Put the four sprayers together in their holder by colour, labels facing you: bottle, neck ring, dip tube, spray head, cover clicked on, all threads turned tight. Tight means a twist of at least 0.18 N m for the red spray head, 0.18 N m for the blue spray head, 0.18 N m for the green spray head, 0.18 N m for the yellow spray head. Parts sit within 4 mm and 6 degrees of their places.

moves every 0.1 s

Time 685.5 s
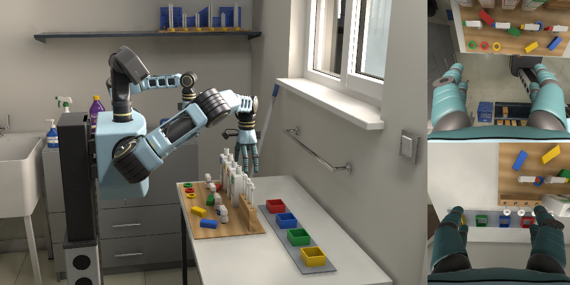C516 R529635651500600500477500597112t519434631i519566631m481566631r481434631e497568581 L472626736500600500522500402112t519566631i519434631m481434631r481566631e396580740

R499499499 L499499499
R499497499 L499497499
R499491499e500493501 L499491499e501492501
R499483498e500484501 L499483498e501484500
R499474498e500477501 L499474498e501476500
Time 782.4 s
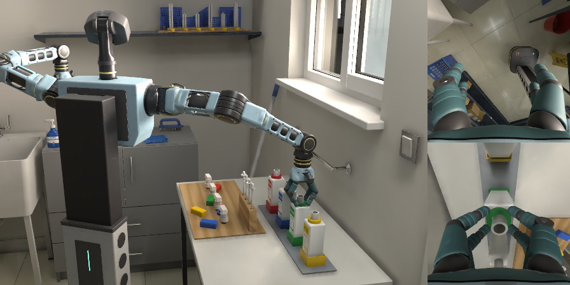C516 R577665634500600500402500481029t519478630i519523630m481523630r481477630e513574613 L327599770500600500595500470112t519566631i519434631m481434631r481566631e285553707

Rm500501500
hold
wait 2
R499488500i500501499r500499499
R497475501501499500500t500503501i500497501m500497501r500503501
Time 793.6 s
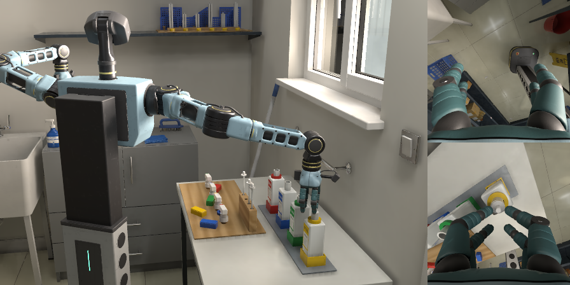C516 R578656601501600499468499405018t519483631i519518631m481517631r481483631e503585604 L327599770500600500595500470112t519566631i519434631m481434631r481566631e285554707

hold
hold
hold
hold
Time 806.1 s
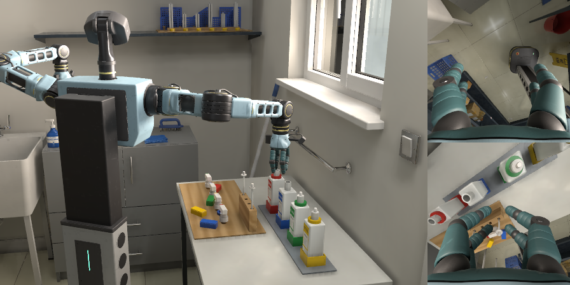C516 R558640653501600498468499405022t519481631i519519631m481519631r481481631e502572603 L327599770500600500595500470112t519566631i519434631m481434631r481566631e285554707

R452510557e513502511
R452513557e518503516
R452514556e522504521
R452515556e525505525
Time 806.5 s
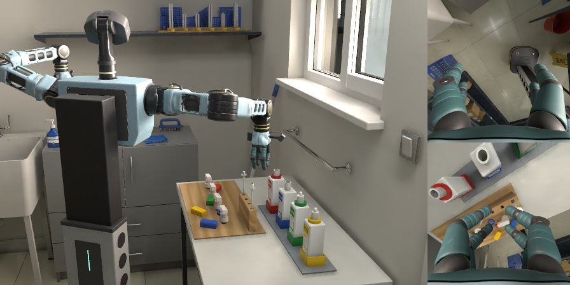C516 R542643673501600499468499405022t519481631i519519631m481519631r481481631e507573607 L327599770500600500595500470112t519566631i519434631m481434631r481566631e285553707

R454514554e527506530
R460513546e524506528
R468510537
R477507526
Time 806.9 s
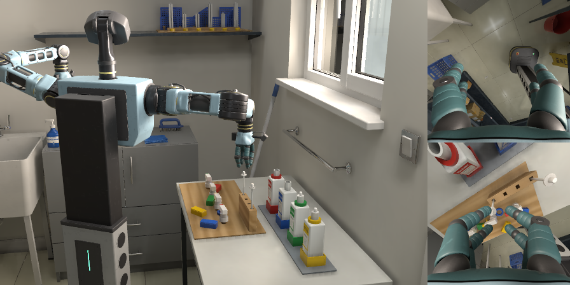C516 R529648690501600499468499405022t519481631i519519631m481519631r481481631e516575617 L327599770500600500595500470112t519566631i519434631m481434631r481566631e285553707

R484505517
R491505509
R496505503
R499505500
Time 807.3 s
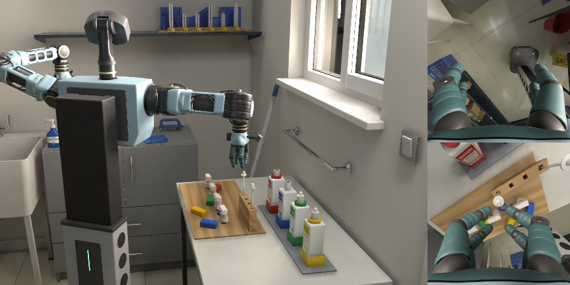C516 R525650695500600499468499405022t519481631i519519631m481519631r481481631e519575621 L327599770500600500595500470112t519566631i519434631m481434631r481566631e285553707

R500504499
hold
R500501499
hold
hold
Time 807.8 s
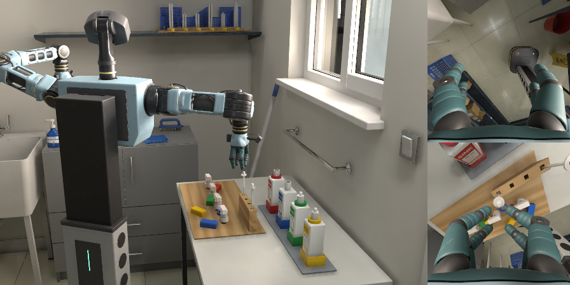C516 R525651695500600500468500405022t519481631i519519631m481519631r481481631e519575621 L327599770500600500595500470112t519566631i519434631m481434631r481566631e285553707

R499500499
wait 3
R500506499501500500500
R500513498
R500518498
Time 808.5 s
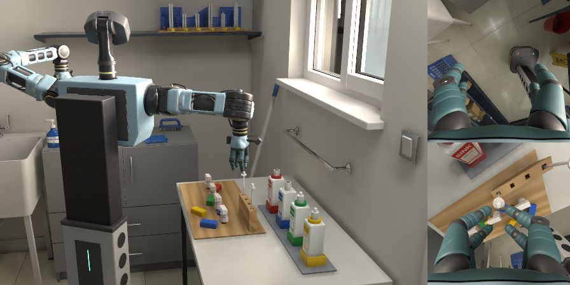C516 R525654695500600500468500405022t519481631i519519631m481519631r481481631e519575621 L327599770500600500595500470112t519566631i519434631m481434631r481566631e285553707

R500518499
R500512499
hold
R499501499
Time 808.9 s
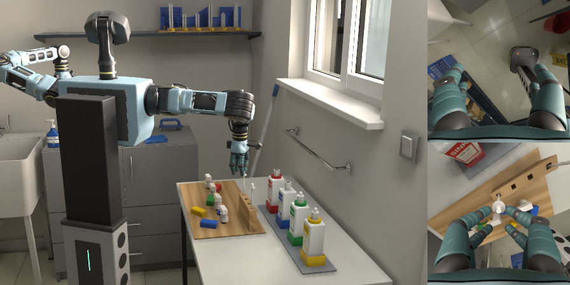C516 R525658695500600500468500405022t519481631i519519631m481519631r481481631e520576623 L327599770500600500595500470112t519566631i519434631m481434631r481566631e285553707

Rt500505500i500494500m500495500r500504500
hold
R500500499t500505500i500494500r500504500
Rt500505500i500494500m500495500r500504500
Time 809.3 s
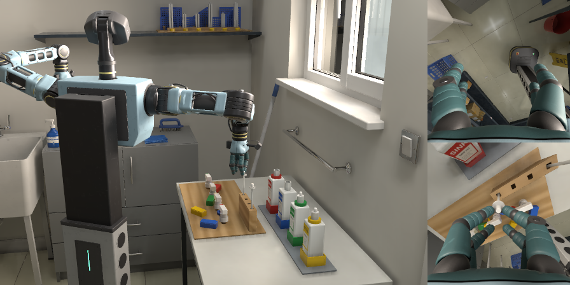C516 R525658694500600500468500405011t519486631i519513631m481514631r481485631e520576623 L327599770500600500595500470112t519566631i519434631m481434631r481566631e285553707

Rt500505500i500494500m500495500r500504500
Rt500505500i500494500r500504500
Rt500500499i500499499m500495500r500504500
Rt500500499m500495500r500504500
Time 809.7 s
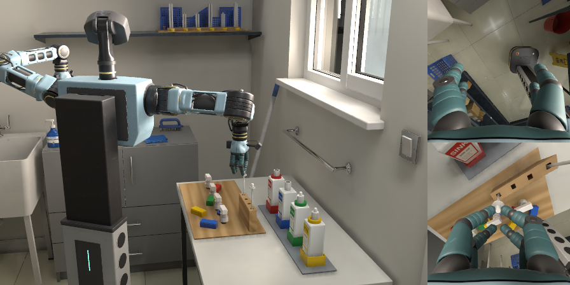C516 R525658694500600500468500405007t519487632i519511632m481509631r481489631e520576623 L327599770500600500595500470112t519566631i519434631m481434631r481566631e285553707

Rm500495500r500504500
Rm500496500r500504500
Ri500499500r500505500
Rt500503499i500496498m500496498r500503498
Rt500508497i500487495m500488494r500511495
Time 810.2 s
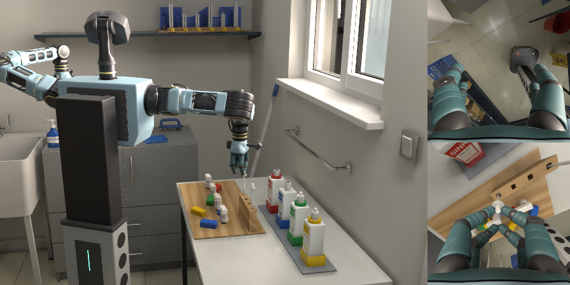C516 R525658694500600500468500405007t519488631i519511631m481506631r481493631e520576623 L327599770500600500595500470112t519566631i519434631m481434631r481566631e285553707

Rt500513494i500479490m500480489r500518489
Rt500514493i500478488m500479487r500521488
Rt500515493i500478488
Rm500480488
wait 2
R499491499
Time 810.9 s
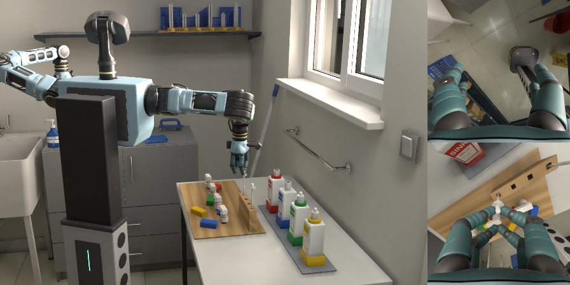C516 R525658694500600500468500405005t519488630i519510631m481504630r481494630e520576623 L327599770500600500595500470112t519566631i519434631m481434631r481566631e285553707

R499479499
R500461499
R500447499e492501486
R500436499e493503488
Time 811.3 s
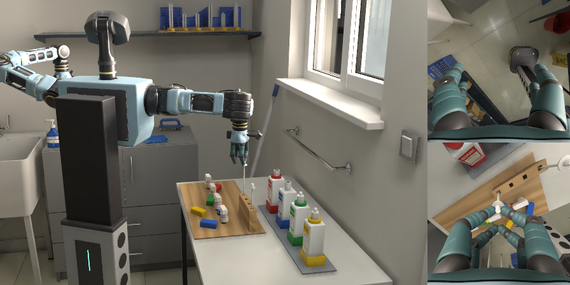C516 R525645694500600501468501405005t519488630i519510631m481504630r481494630e518575620 L327599770500600500595500470112t519566631i519434631m481434631r481566631e285554707

R502431500
R511430503
R522434506
R535441510
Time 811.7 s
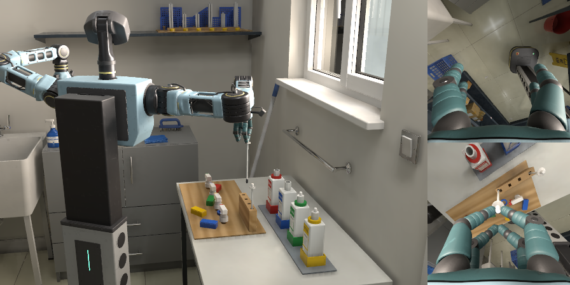C516 R529622696500600501468501405005t519489630i519510631m481504630r481494630e518576619 L327599770500600500595500470112t519566631i519434631m481434631r481566631e285553707

R546451514
R556463517
R561475519499500500500
R558489517
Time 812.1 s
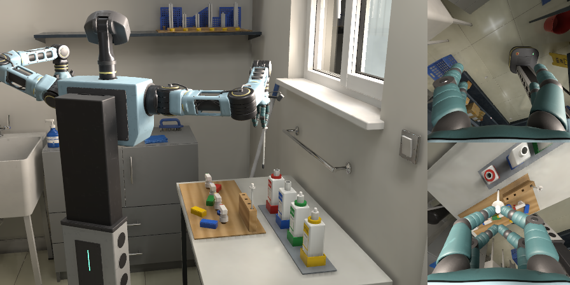C516 R548609701499600500468500405005t519489630i519510631m481504630r481494630e523575630 L327599770500600500595500470112t519566631i519434631m481434631r481566631e285553707

R549500514
R533504509
R519504505
hold
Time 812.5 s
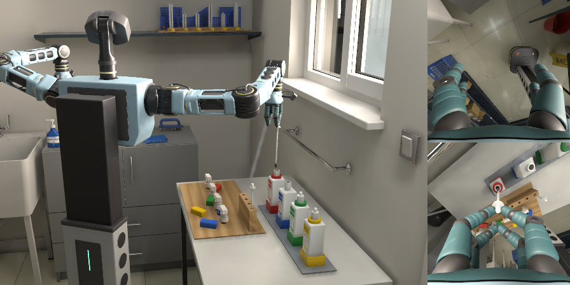C516 R559610705499600500468499405005t519489630i519510631m481504630r481494630e526575638 L327599770500600500595500470112t519566631i519434631m481434631r481566631e285553707

hold
R500500499
hold
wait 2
R499505499
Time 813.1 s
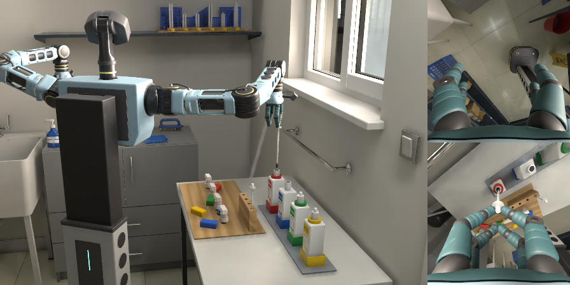C516 R560611705500600500468500405005t519489630i519510631m481504630r481494630e526576639 L327599770500600500595500470112t519566631i519434631m481434631r481566631e285553707

R499511498
R499519498
R499526498
R499537499
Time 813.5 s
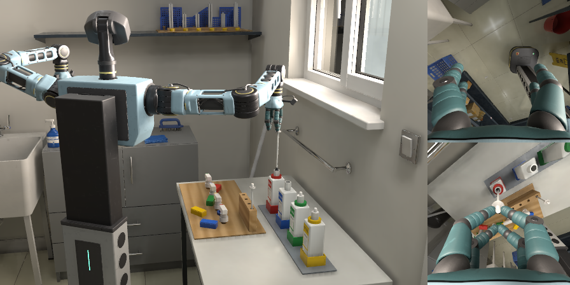C516 R559616704500600499468499405005t519489630i519510631m481504630r481494630e526576637 L327599770500600500595500470112t519566631i519434631m481434631r481566631e285553707

R499547499
R499554499
R499557499
R499557499
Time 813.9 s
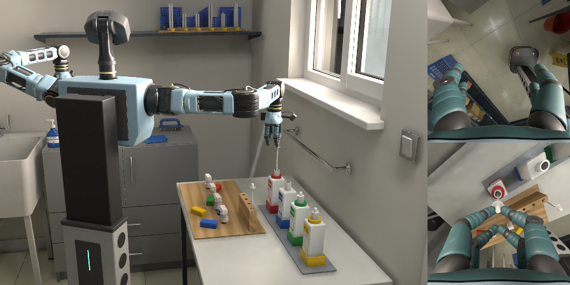C516 R559634705500600499468499405005t519489630i519510631m481504630r481494630e526576636 L327599770500600500595500470112t519566631i519434631m481434631r481566631e285553707

R499556499
R500550498
R499542498
R499529499
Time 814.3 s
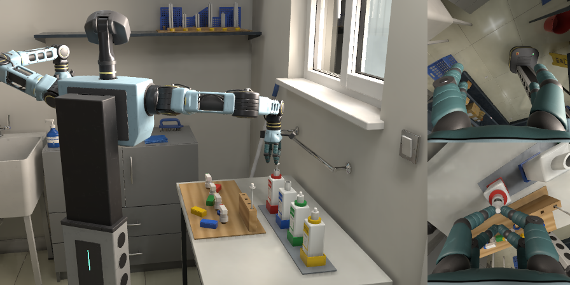C516 R559651704500600499468499405005t519489630i519510631m481504630r481494630e526578638 L327599770500600500595500470112t519566631i519434631m481434631r481566631e285553707

R499517499t500514494r500520489
R499508499t500510496i500485493m500488493r500513493
Rt500501499i500497498m500502498r500500498
Rt500495500i500506500m500512500r500491500
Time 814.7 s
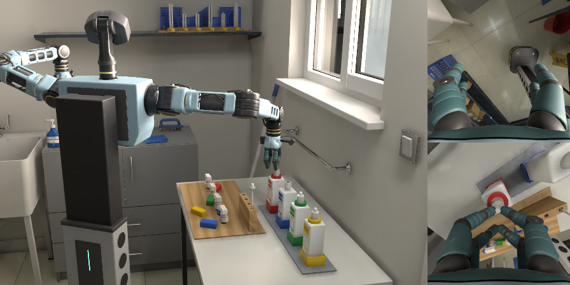C516 R559656704500600499468499405005t519488631i519510631m481505630r481493630e527578639 L327599770500600500595500470112t519566631i519434631m481434631r481566631e285553707

Rt500494501i500508500m500512501r500490501
Rt500494501i500508501
Rt500497500i500504500r500495501
Rt500499500i500501500
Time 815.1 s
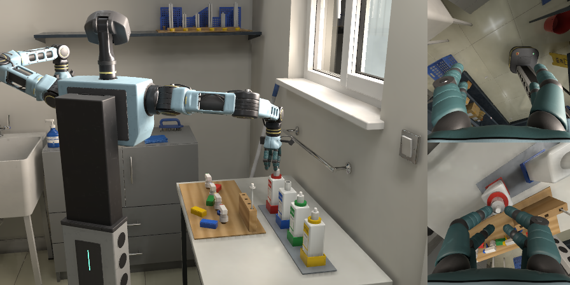C516 R559656704500600500468500405019t519482631i519517631m481516631r481484631e527578639 L327599770500600500595500470112t519566631i519434631m481434631r481566631e285553707

Rt500501500
hold
hold
hold
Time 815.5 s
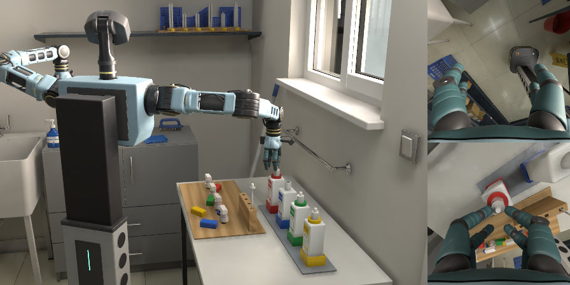C516 R559656704500600500468500405018t519483631i519517631m481517631r481483631e527578639 L327599770500600500595500470112t519566631i519434631m481434631r481566631e285553707

hold
hold
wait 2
R499488499
R497477499500501500500
